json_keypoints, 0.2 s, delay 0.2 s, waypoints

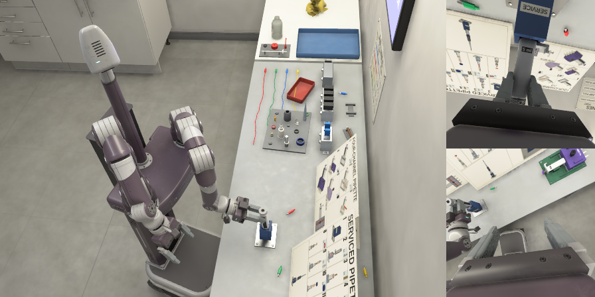R 302 -303 366, 44 4 -90, -2 -100 -5, 94. L 469 23 170, 91 25 -34, -26 97 1, 31. Base. Camera 842 -804 1707, -34 55 -76, 90 42 -10
{"right": {"points": [249.4, -307.1, 473.5, 302.8, -245.7, 368.6, 300.9, -359.5, 362.9]}, "left": {"points": [360.2, -6.5, 210.7, 462.2, 48.0, 169.7, 475.7, -1.7, 169.4]}, "base": [0.0, 0.0, 0.000]}

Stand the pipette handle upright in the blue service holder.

{"right": {"points": [256.1, -306.9, 472.2, 309.0, -245.5, 366.9, 307.1, -359.4, 361.3]}, "left": {"points": [364.4, -6.4, 208.7, 470.3, 32.6, 166.8, 475.5, 13.3, 166.6]}, "base": [-0.2, 0.2, 0.000]}
